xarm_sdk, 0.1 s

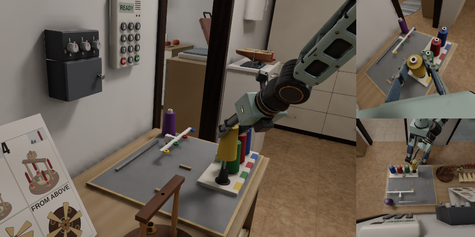R 461 99 193, 68 -27 -68, -37 -93 0, 45. Base. Camera 4 717 499, 69 -63 -35, -65 -76 8
arm.set_servo_cartesian([460.9, 98.6, 192.6, 179.7, -46.9, -21.5])
arm.set_gripper_position(278)
base.move(0.0, 0.0, 0.0)

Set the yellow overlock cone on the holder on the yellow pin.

arm.set_servo_cartesian([460.9, 98.6, 181.6, 179.7, -46.9, -21.5])
arm.set_gripper_position(217)
